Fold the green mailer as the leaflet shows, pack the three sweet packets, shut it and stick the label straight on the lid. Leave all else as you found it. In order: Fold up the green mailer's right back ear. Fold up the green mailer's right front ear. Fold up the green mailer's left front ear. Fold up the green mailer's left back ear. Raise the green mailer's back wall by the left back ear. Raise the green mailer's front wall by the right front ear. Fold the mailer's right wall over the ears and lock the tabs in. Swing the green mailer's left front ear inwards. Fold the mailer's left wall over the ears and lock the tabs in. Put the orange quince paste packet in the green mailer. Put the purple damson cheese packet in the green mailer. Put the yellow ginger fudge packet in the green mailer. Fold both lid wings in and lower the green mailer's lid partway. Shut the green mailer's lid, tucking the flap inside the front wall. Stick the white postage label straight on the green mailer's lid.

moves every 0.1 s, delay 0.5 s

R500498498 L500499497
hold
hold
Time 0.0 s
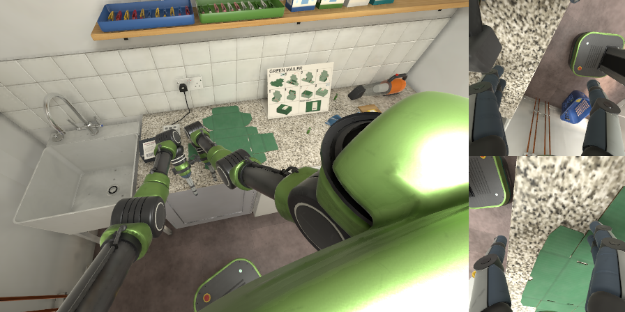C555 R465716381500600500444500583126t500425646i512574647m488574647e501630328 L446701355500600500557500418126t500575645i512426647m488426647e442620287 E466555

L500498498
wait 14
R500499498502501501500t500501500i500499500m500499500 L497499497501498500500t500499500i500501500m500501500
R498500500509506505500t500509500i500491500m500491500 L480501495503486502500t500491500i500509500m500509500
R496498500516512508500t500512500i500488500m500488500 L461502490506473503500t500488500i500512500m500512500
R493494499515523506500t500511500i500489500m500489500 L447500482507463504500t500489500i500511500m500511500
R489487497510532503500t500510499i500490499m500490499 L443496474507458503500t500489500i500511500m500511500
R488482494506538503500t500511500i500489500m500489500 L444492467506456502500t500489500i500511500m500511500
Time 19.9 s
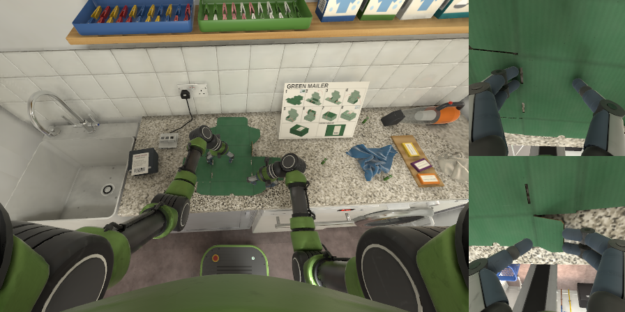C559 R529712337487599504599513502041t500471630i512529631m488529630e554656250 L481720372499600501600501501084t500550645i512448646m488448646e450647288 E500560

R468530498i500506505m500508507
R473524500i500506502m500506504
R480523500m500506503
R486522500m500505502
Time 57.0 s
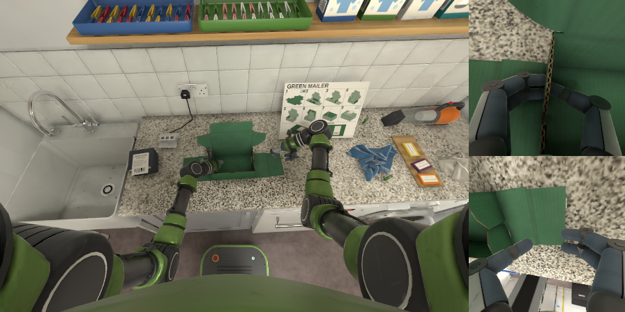C559 R557708369477597499597523506040t500471630i512528631m488528631e564647287 L470722373495577564600501507000t500506627i512492629m488491628e445656254 E500560

hold
hold
hold
hold
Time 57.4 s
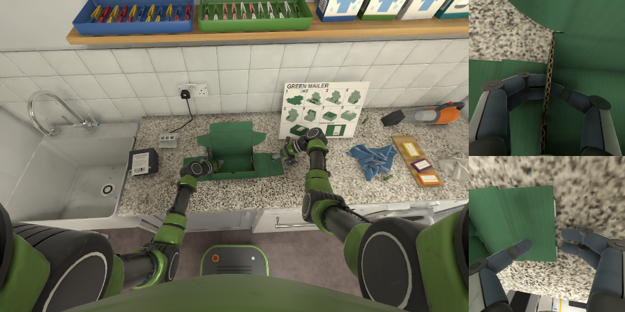C559 R559720369482598499598518506040t500471630i512528631m488528631e565645290 L470722373495577564600501507000t500506627i512492629m488491628e445656254 E500560

R499500500
R499499499
hold
hold
R499500500
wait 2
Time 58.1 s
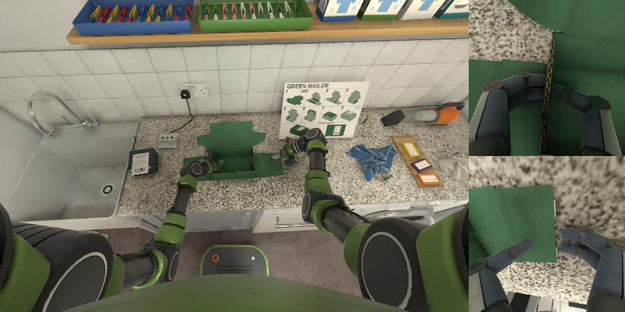C559 R559721369482598499598518506040t500471630i512528631m488528631e565645290 L470722373495577564600501507000t500506627i512492629m488491628e445656254 E500560

R497506503501500498500
R495511506501500496500
R492511506
R490506503
R489502501
R489501500
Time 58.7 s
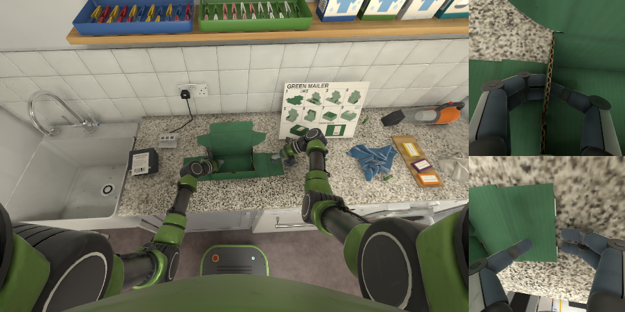C559 R559721368482598499598518506040t500471630i512528631m488528631e565646290 L470722373495577564600501507000t500506627i512492629m488491628e445656254 E500560

R492499500499500504500
R495496500499500510500m500499500
R496493500499500514500
R497490500499500515500i500496500m500496499
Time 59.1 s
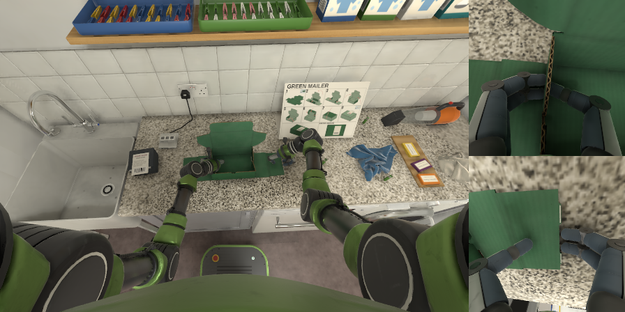C559 R557723370486599500599514506040t500471630i512528631m488528631e564645291 L470722373495577564600501507000t500506627i512492629m488491628e445656254 E500560

R497488500499500513500i500495499m500495499
R496486499499499510500i500494499m500494498
R495484499i500493498m500493498
R493483500i500492498m500492498
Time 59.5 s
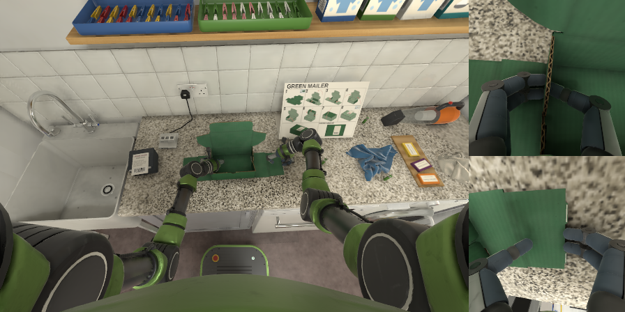C559 R555722370481598499598519506043t500471630i512531631m488531631e564645291 L470722373495577564600501507000t500506627i512492629m488491628e445656255 E500560

R490482499500500500500i500491498m500491498
R488482499500500497500m500491498
R485482499500500495500i500492498m500492498
R483484499500500495500
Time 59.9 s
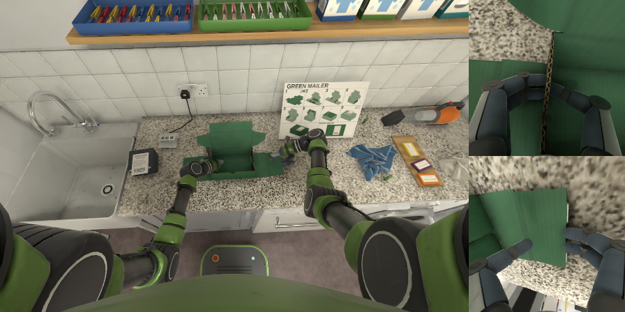C559 R554718370468595498594532506044t500471630i512532632m488532632e566643293 L470722373495577564600501507000t500506627i512492629m488491628e444656254 E500560

R480485498i500494499m500494498
R480486498m500495499
R484491498i500497500m500497500
R490495499i500499501m500499501
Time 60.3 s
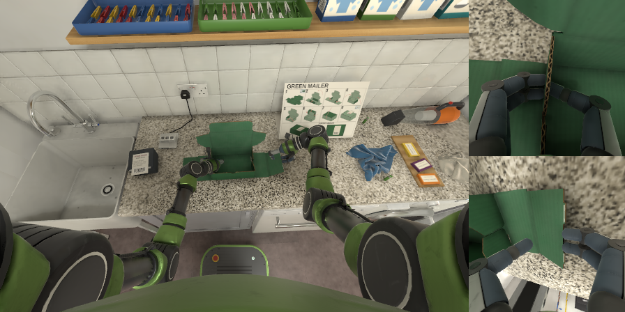C559 R553712370469595498595531506040t500471630i512528630m488529630e566645291 L470722373495577564600501507000t500506627i512492629m488491628e444656254 E500560

R496498500500500500500i500504501m500504502
Ri500505501m500505501
hold
hold
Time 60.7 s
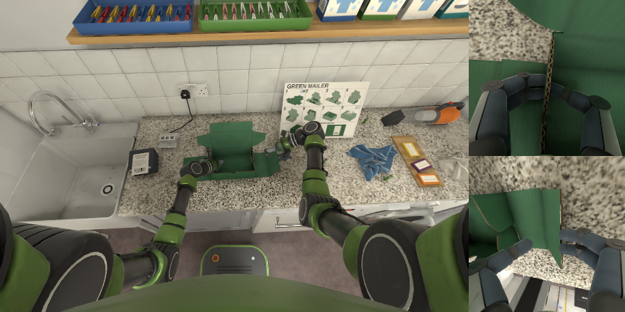C559 R548707369473596499596527506035t500471630i512523629m488523629e563647288 L470722373495577564600500507000t500506627i512492629m488491628e445656254 E500560

R514505501
R528511502
R535522503
R531531502
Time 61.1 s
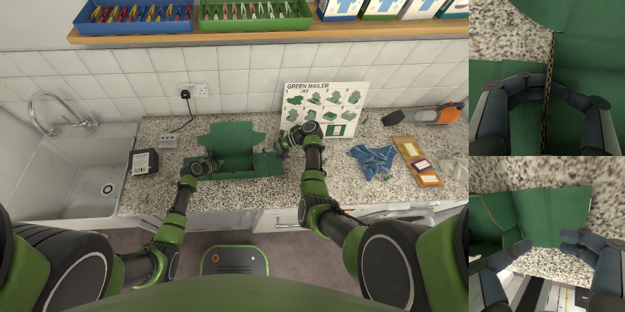C559 R546706369473596499596527506038t500471630i512526630m488526630e562647287 L470722373495577564600501507000t500506627i512492629m488491628e445656254 E500560

R519536502
R506536500
R493526500
R485515499
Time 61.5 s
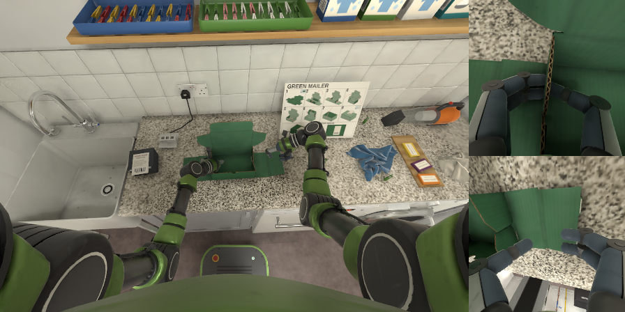C559 R552708369473596499596527506039t500471630i512527630m488528630e564647288 L471722373495577564600500507000t500506627i512492629m488491628e445656254 E500560

R481505499
R481500498
R481495499
R482491499
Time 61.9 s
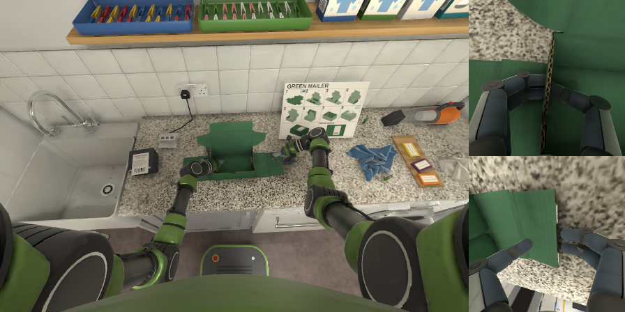C559 R557720370472596498596528506039t500471630i512527630m488528630e567644293 L470722373495577564600501507000t500506627i512492629m488491628e445656254 E500560

R485485498501500500500
R487480498503500500500
R488476497505500501500
R487474497505500501500
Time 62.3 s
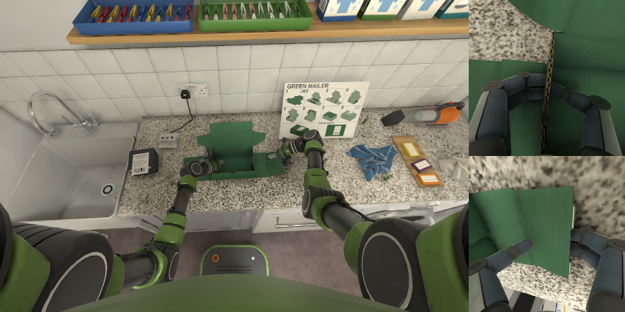C559 R552722370473596499596527506039t500471630i512528630m488528630e565644293 L470722373495577564600501507000t500506627i512492629m488491628e445656254 E500560

R485472497505500501500
R481470497505500500500
R474468495507500500500
R467465494508500501500i500499500m500500501
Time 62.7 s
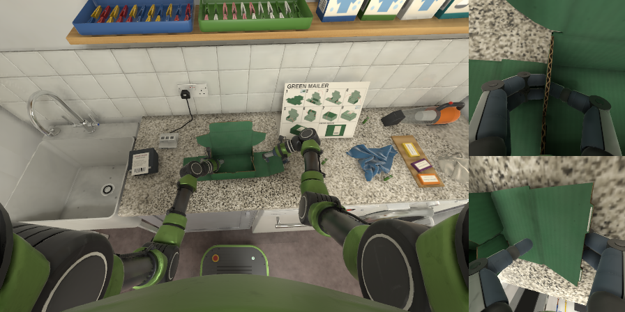C559 R547717369473596500596527506040t500471630i512528630m488528630e563646289 L470722373495577564600500507000t500506627i512492629m488491628e445656254 E500560

R460467493509500501500
R455471492510500501500
R450479492510500501500i500498500m500499500
R447486492510500501500
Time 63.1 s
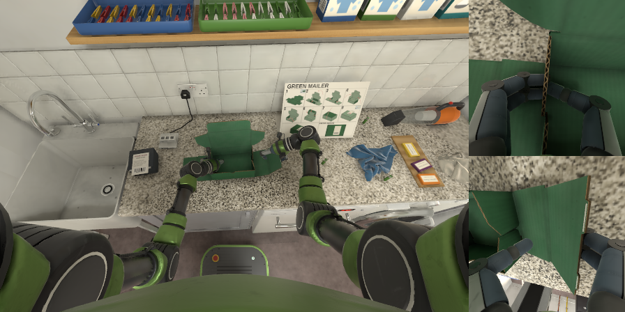C559 R542707368472596507596527508040t500471630i512529631m488528630e561649283 L470722373496577564600500507000t500506627i512491629m488492628e445656254 E500560

R445496493509500501500
R445505494507500500500
R454515496505501496500i500501500m500498499
R467522498503503490500m500497499
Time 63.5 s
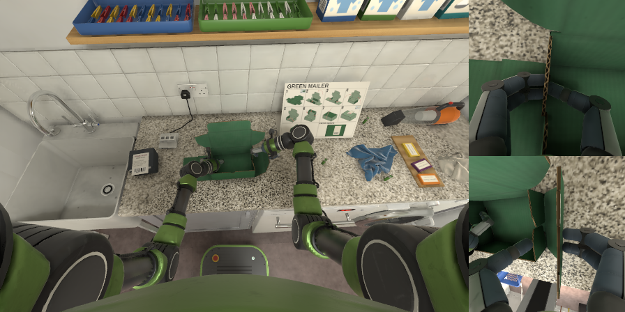C559 R529697366472595517596527511041t500471630i512529631m488529631e557652274 L470722373496577564600500507000t500506627i512491629m488492628e445656254 E500560

R481527500502504486500m500496499
R492528501502505484500
R500527502502505485500
R505524502501504487500m500499501
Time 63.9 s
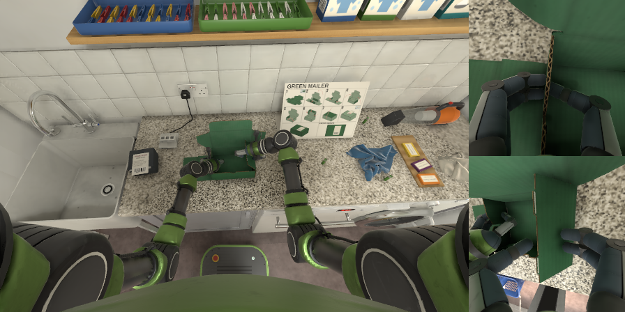C559 R512696364472593525596525513041t500471630i512527631m488530631e553654268 L470722373495577564600500507000t500507627i512492629m488491628e445656255 E500560

R505517501501503492500
hold
R502506500500501499500m500501502
Rm500502502
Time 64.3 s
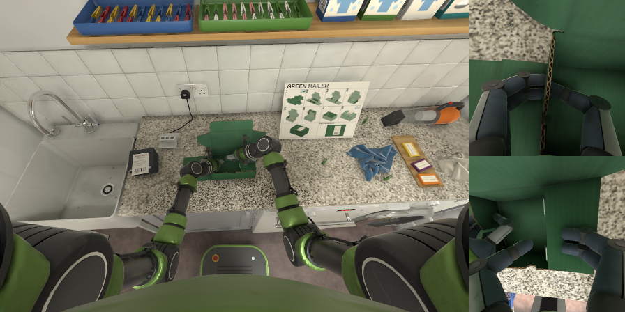C559 R506704364488595529599510510039t500471630i512528631m488527629e550654266 L471722373495577564600500507000t500507627i512492629m488491628e445656255 E500560

Rm500503502
hold
Rm500504501
hold
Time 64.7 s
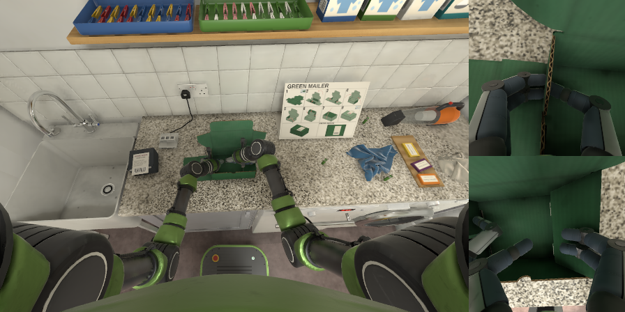C559 R508708364498595530600500506039t500471630i512528631m488525630e550654266 L471722374495577564600500507000t500507627i512492629m488491628e445656255 E500560

R503490501500499503500m500504501
R507469501501499506500
R518453502502498510500m500503501
R534449504503498514500
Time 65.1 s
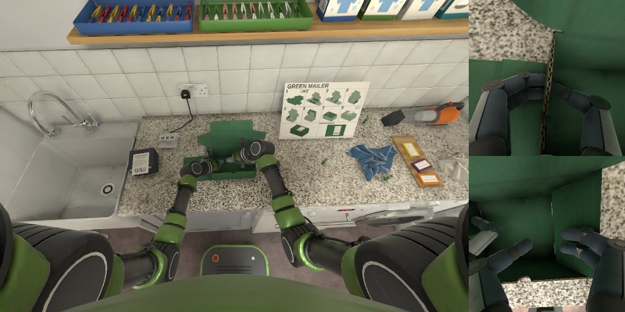C559 R508708364499596530600499506039t500471630i512528631m488526631e549654266 L471722373495577564600500507000t500507627i512492629m488491628e445656255 E500560

R550459506503498518500m500501500
R563473508503499521500
R570487510504499524500m500498499
R573500510505499527500
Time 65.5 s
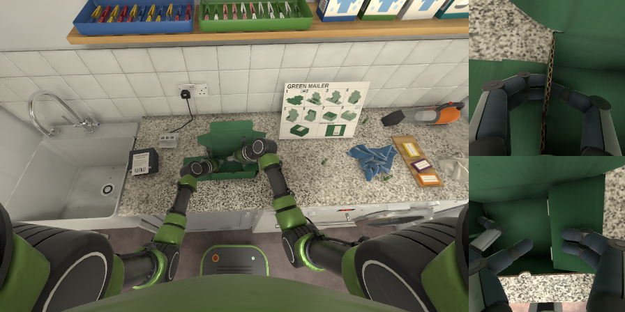C559 R509703364496595530600502507040t500471630i512528631m488529631e550654266 L471722373495577564600500507000t500507627i512492629m488491628e445656254 E500560

R569512511506498529500
R562525511507497531500
R549535510506496529500
R528541509505496524500
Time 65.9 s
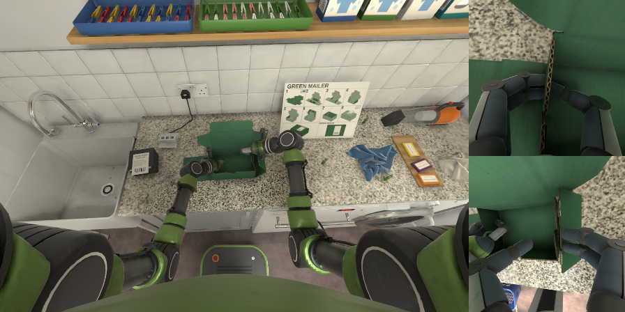C559 R524691366476591533597522509041t500471630i512528631m488530631e554655264 L471722373495577564600500507000t500507627i512492629m488491628e445656255 E500560

R510544508503495518500
R495541505502495513500
R482527503501496509500
R473512501
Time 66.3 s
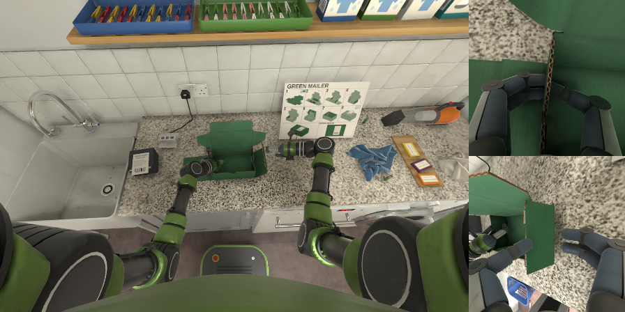C559 R543694369450579536587548513040t500471630i512528631m488529631e561654269 L470722373495577564600500507000t500507627i512492629m488491628e445656255 E500560

R469498500500497503500
R468491499500496502500
R468488499500494502500
R468490499500494502500
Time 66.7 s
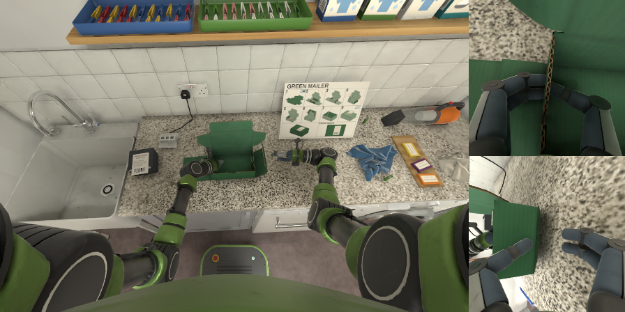C559 R549708372430561536570568521040t500471630i512528631m488529631e569648284 L470722373495577564600501507000t500507627i512492629m488491628e445656254 E500560

R468493499500493502500
R467495499500493502500
R468498499501492503500
R471501497501492502500
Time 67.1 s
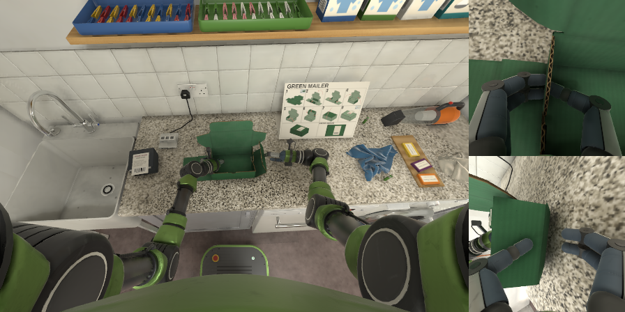C559 R539708372426558534566571524040t500471630i512528631m488529631e568647286 L470722373495577564600501507000t500507627i512492629m488491628e445656254 E500560

R477502491500492501500
R482503488500493498500
R489505490500497494500
R492506494501501490500i500498500m500499500
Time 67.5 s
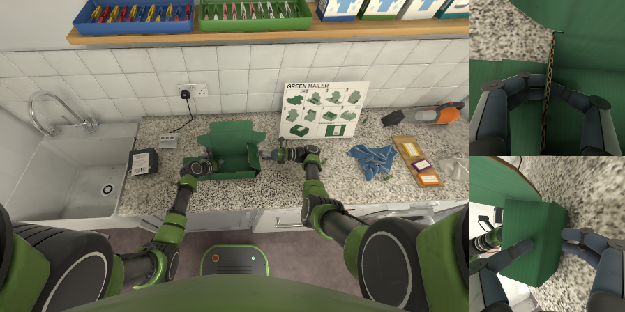C559 R529705372422556528563572529040t500471629i512528631m488529631e565647287 L470722373495577564600501507000t500507627i512492629m488491628e445656254 E500560

R494508497501505487500
R494510499501506484500
R494511500500508482500
R494511501501508481500i500497500
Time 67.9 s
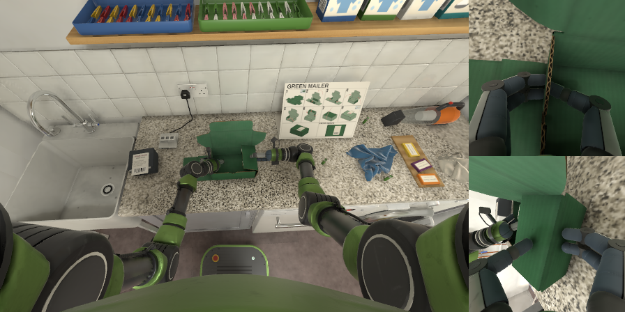C559 R522706369420556522560572535041t500471630i512529631m488529631e563646289 L470722373495577564600501507000t500507627i512492629m488491628e445656254 E500560

R494511501501509481500m500499500
R495511502501509480500
R495512502501510479500m500499500
R495513502501510478500
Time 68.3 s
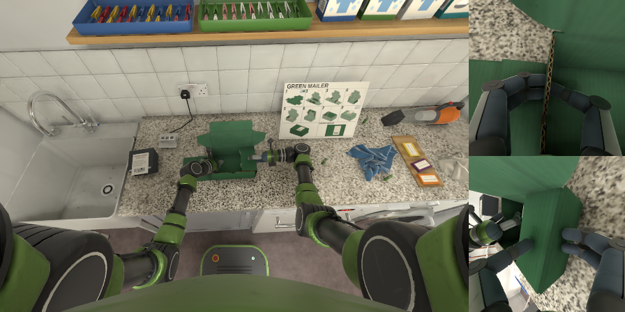C559 R520708368430567526571562532041t500471630i512529630m488529631e560650282 L470722373495577564600501507000t500507627i512492629m488491628e445656255 E500560

R496514503502510478500
R497513503502510478500
R498512503502510479500
R498510503502508482500
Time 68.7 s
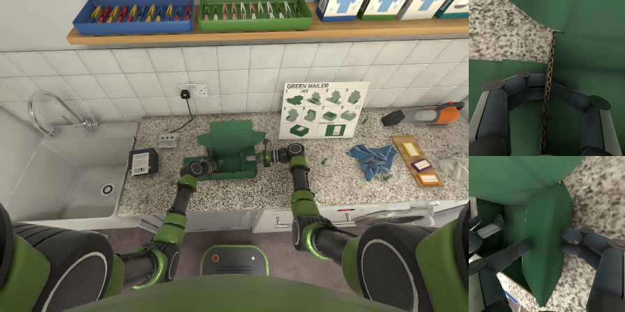C559 R520712369449580532586544525041t500471630i512529630m488528631e557653273 L470722373495577564600501507000t500507627i512492629m488491628e445656255 E500560

R499506502501505488500
hold
hold
Rt500501500
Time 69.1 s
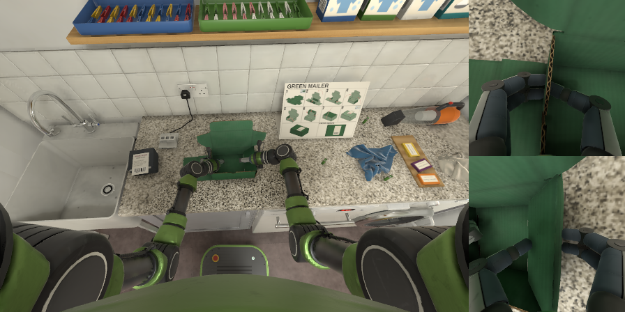C559 R519716370474589538596521516040t500470630i512528630m488528631e554654268 L470722373495577564600500507000t500507627i512492629m488491628e445656255 E500560

hold
hold
L500508496
L500503495500500500500
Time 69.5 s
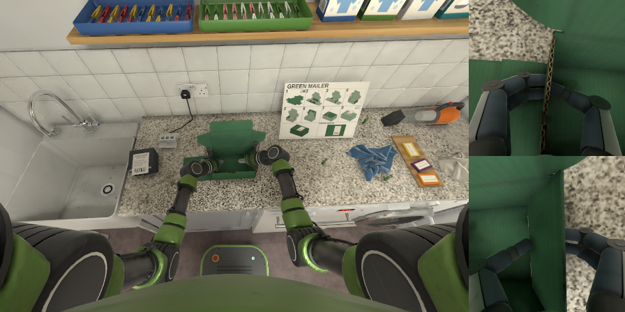C559 R520718370488591540599508510040t500470630i512527630m488528631e553655265 L471722373495577564600500507000t500507627i512492629m488491628e445656255 E500560

Ri500500501 L500501495
hold
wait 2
Ri500500499
Rm500501500
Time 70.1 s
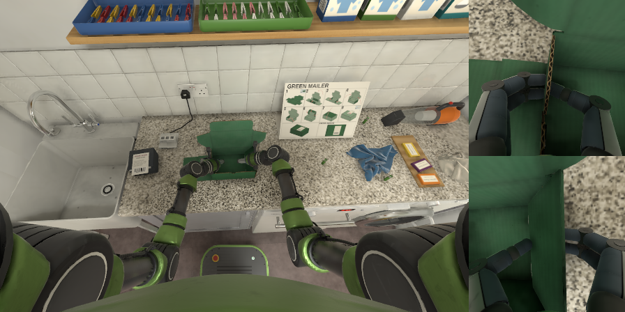C560 R520718370489591540599508510040t500471629i512527630m488528631e553655265 L471721373495577563600500507000t500507628i512492630m488491629e445656254 E500560

hold
hold
R500502498501502496500i500495500m500495500
R501504497501504492500
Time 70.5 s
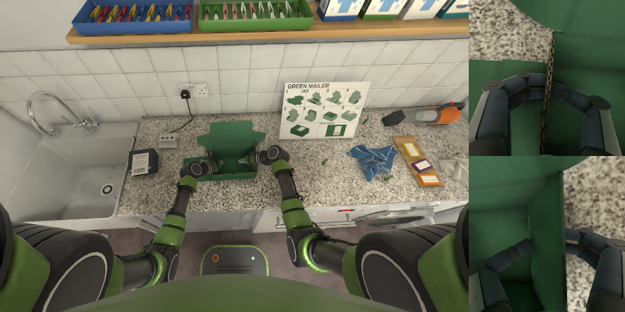C560 R520718369489591540599508510040t500471630i512528631m488528631e553655264 L471721371495577563600500507000t500507628i512492630m488492630e445656252 E500560

R502505497501504492500i500499500m500495500
R502505497t500504499i500499499m500499499
R503506498t500511495i500494497m500495497
R504506499t500516491i500489495m500490495
R505506499t500515492i500489496m500489496
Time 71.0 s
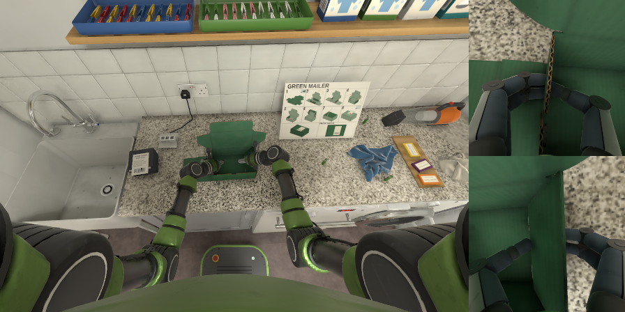C560 R520718369490591540599507510040t500471630i512528631m488528631e553655264 L471721371495577563600500507000t500507628i512492630m488492630e445656252 E500560

R504505499t500512495i500489496m500488496
R504504499t500509498i500490498
R504504499t500509498i500491498m500491498
R504503499t500509497i500491499m500491499
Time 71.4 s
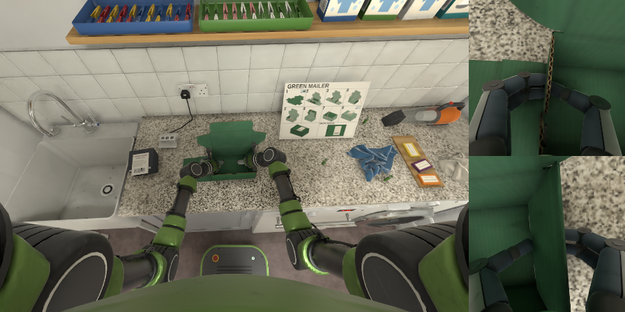C560 R521720369497591541600500506033t500474629i512525630m488524630e552655263 L471721371495577563600500507000t500507628i512492630m488492630e445656252 E500560

R504503499t500510496i500492498m500492499
R503502499t500510496i500492498m500492499
Rt500511495i500492498
Rt500511495m500493498
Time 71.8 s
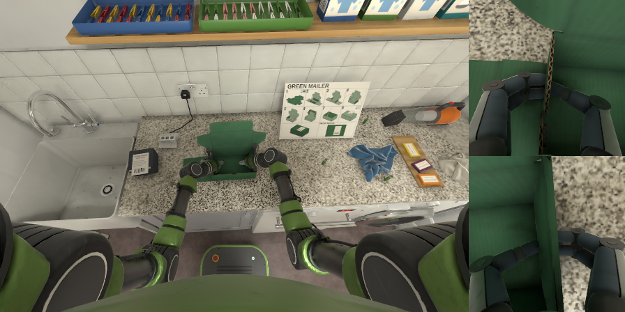C560 R522721369498591541600500506017t500483625i512517627m488517627e552655263 L471721371495577563600500507000t500507628i512492630m488492630e445656252 E500560

Rt500511495i500492498m500493498
Rm500492498
Rt500511495
hold
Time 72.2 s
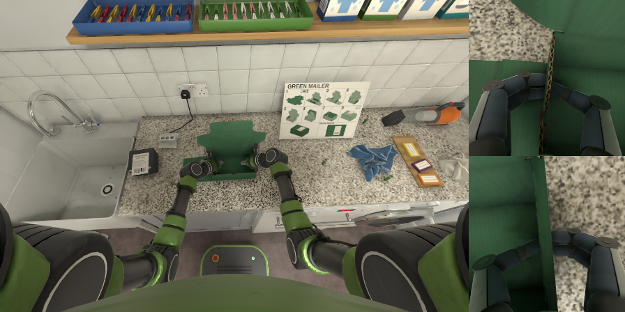C560 R523722369498591541600500506010t500485626i512513627m488513627e553655263 L471721372495577563600500507000t500507628i512492630m488492630e445656252 E500560

Rt500512494i500491497m500492498
R500502500501500500500t500511494i500492497
R501501502507500500500t500508496i500494498m500495499
R501500505514500501500t500505498i500496500m500496500
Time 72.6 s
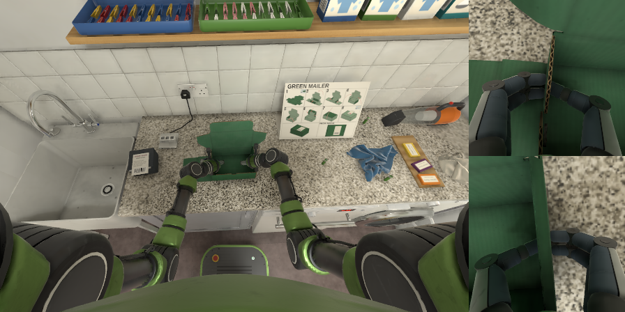C560 R523722369498591541600500506008t500487627i512511627m488512628e553655263 L471721372495577563600500507000t500507628i512492630m488492630e445656252 E500560

R500500509521500501500t500504499i500497500m500498500
R500501510523501500500t500503499i500498500
R500507508518501500500t500503499m500498500
R500515504t500503499i500496499m500497499
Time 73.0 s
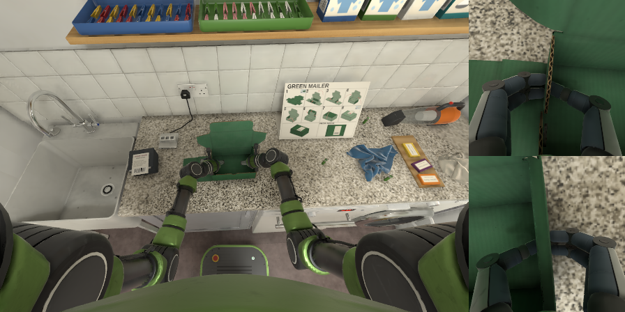C560 R523722369498591541600500506006t500488627i512511628m488511628e553655263 L471721372495577563600500507000t500507628i512492630m488492630e445656252 E500560

R501520502i500497499
R501519501505500500500i500498500 L500503500
R501516501
R501514501
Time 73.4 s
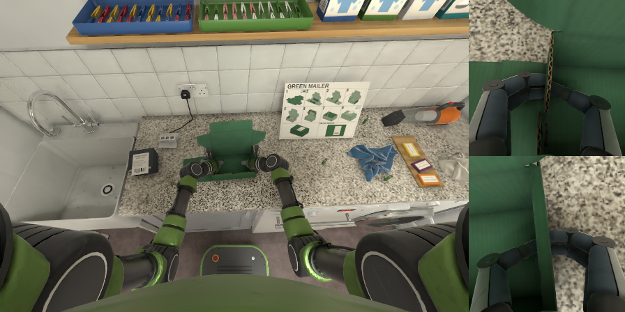C560 R523721372497583556600499506006t500488628i512511629m488511629e553656258 L471721372495577563600500507000t500507628i512492630m488492630e445656253 E500560

R501512501m500498500
hold
hold
R500512501
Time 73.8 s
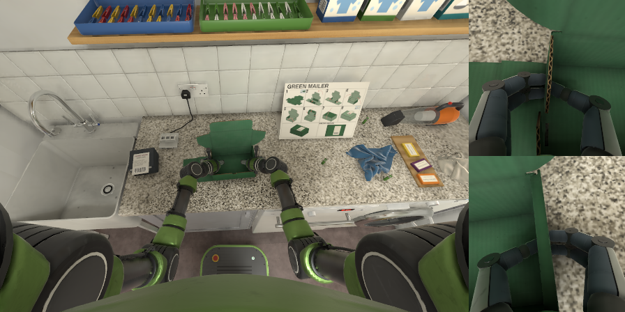C559 R524721375498579561600498505005t500488628i512510629m488511629e554656259 L471721373495577564600500507000t500507629i512492630m488492630e445656254 E500560

hold
hold
L501501501
hold
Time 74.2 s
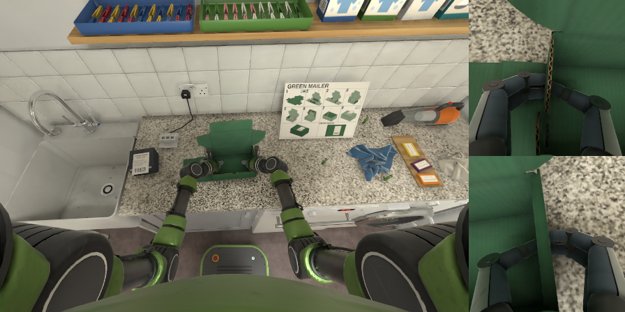C559 R524721374498579561600498505006t500488628i512510629m488511630e554656259 L471721372495577564600500507000t500507629i512492630m488492630e445656254 E500560

hold
L501501502500500500500
L501501501
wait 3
R500507498513500500500t500504498i500497499m500497499 Lt500496497i500503498m500504498
R500503496519501499500t500509495i500494497m500493497 L500499501t500499499i500501499m500501499
R500503496518502499500t500513491i500490495m500490495 L500490501t500501500i500499500m500499500
Rm500490494 L500478501t500502500i500498500m500498500
R499508496511500500500t500514491i500490495m500489494 L500462501t500503500i500496500m500497500
R499509496 L500452500500500500500t500504500i500495500m500496500
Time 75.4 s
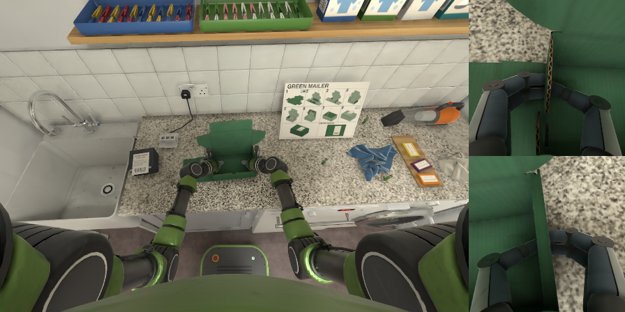C559 R524721374498579561600498505006t500488628i512510629m488511630e554656259 L471721372496577563600500507000t500507629i512492630m488492630e445656253 E500560

R501510496 L495457497494501497500t500513500i500488500m500488500
R504510496 L490469494488502494500t500518501i500484501m500483501
R510510496 L490478493484502492500
R516510496 L495483492482502492500i500492500
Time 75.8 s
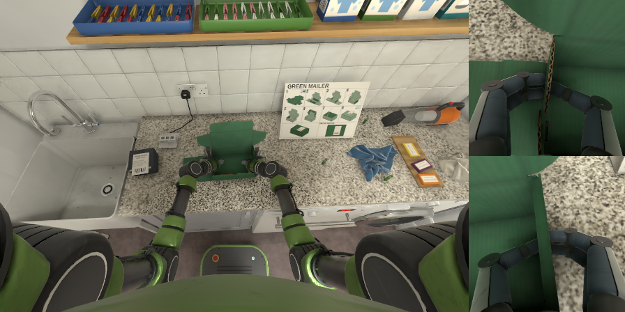C560 R524719373500573568600497503004t500488628i512509629m488510629e554656253 L471717372496577563600500507002t500509629i512490630m488490630e445656252 E500560

R525510495 L503485492482502492500
R531510495 L511486491482503493500
R538510495 L517487491483503493500i500499500
R545510495 L521488489482503492500
